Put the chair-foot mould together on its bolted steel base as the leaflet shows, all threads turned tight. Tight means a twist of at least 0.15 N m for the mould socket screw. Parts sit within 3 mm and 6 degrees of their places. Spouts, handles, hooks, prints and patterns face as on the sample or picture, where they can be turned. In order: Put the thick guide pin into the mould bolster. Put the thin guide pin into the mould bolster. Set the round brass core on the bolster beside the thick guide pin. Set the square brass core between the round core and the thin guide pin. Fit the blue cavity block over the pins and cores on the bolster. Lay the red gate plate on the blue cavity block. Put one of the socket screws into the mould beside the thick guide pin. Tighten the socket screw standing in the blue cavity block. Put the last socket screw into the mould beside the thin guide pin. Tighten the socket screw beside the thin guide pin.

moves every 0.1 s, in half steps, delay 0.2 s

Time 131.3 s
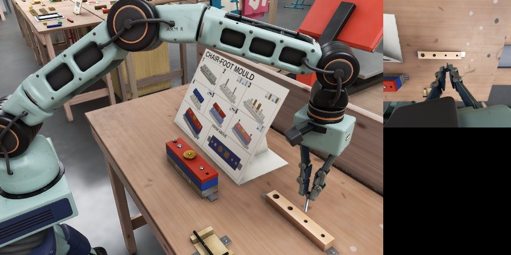C532 R557617379501600500578499437012e471528399

R428480550500464503500
R428482547500464503500
R428484547500462503500
R428486550501462501500
R428490550501464501500
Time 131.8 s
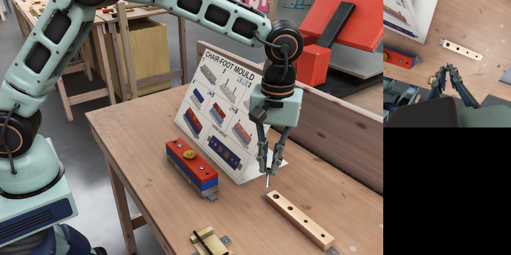C532 R537611393500600500595500469012e453511403

R429494548499464501500
R428500550499464501500
R428508550500464503500
R436524544501464501500
R447538535501466501500
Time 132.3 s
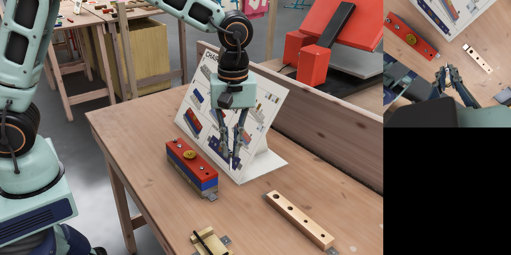C532 R516610406501600499600499504012e436502403

R467538523501476501500
R485532510501484501500
R496518502
R499506499500498500500
R500500500
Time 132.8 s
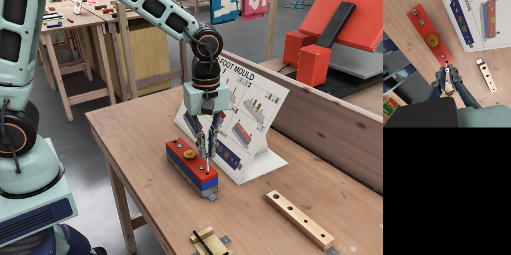C532 R506618413500600500596500527012e434501404

hold
hold
R500502503
R499506504499500501500
R500506503
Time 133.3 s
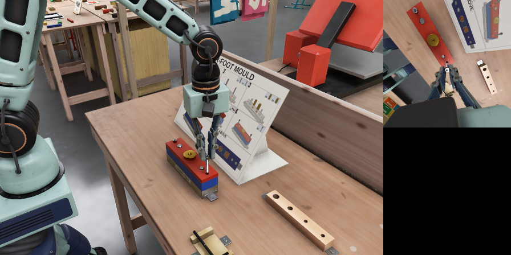C532 R506619413500600500596500528012e434501404

R501504501
R500506500
R500508500
R500508500
R499508499
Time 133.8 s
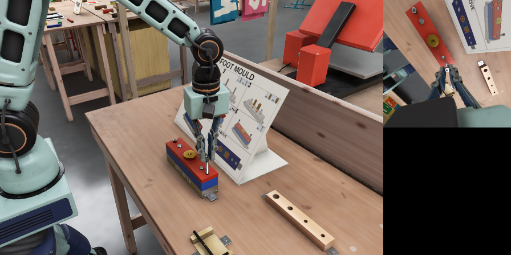C532 R506621414499600499596501528012e435502404

R499506499
R500502500
hold
hold
R500512500
R500524500
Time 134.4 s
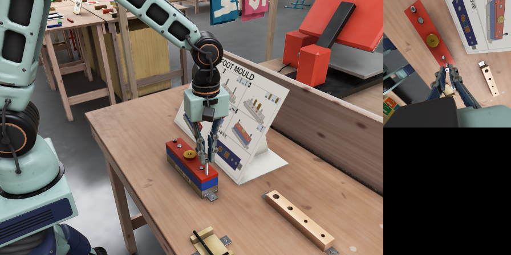C532 R506622413499600499596501528012e436502404

R500528500
R500528500
R500526500
R499522501
R499516501
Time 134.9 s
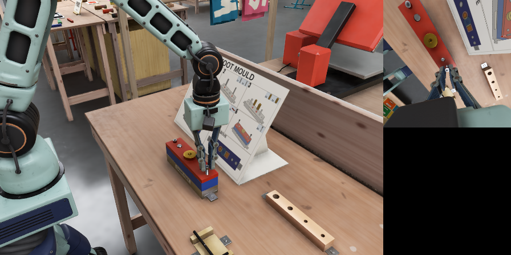C532 R506629413499600499596501528012e440504405

R500510500
hold
R499506499
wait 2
R499506499500522500500
R499506499500548500500
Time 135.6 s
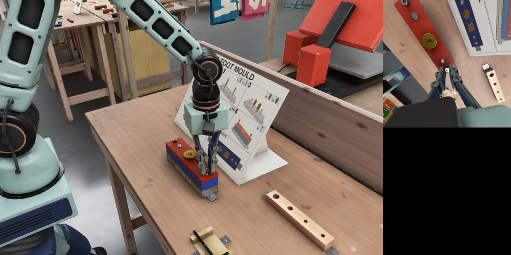C532 R506631414500600500596501528012e441505406

R499506499500572500500e498504523
R499506499499594499500
R499506499499602499500
R499506499499604499500
R499506499499604499500
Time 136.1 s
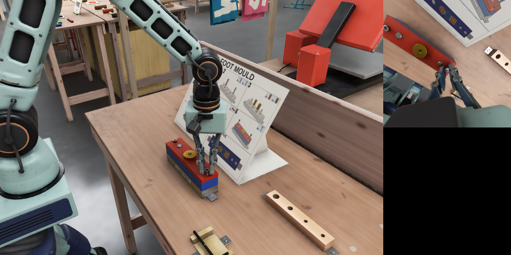C532 R506631414499600500595501468012e440505411

R499506499499604499500
R499506499497602497500
R499504499497602497500
R499504499496602499500
R499504499497604500500
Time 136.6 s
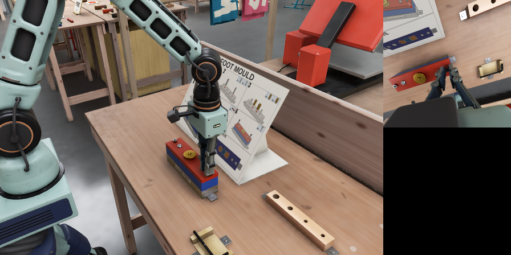C532 R506631414500600501527501404012e439506416

R499504499497604500500
R499504499496604499500e495512543
R499504499496604499500
R499504499497604500500
R499504499497606500500
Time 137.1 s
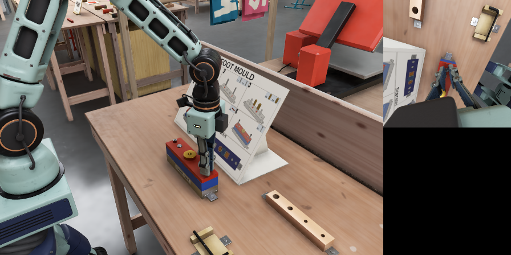C532 R506632414500600501436500423012e438509425

R499504499497604500500
R500504497497604500500
R500504497497604500500
R500504497497604497500e497528550
R500504497497602497500
